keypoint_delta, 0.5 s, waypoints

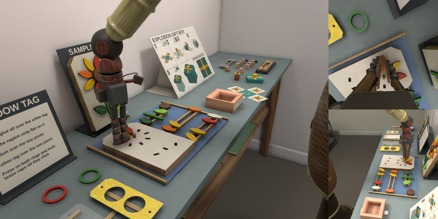R -151 408 673, 0 100 1, -54 -1 84, 13. Camera 465, -1 43 90, 100 3 0

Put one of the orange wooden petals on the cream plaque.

R519480505503499482496499515
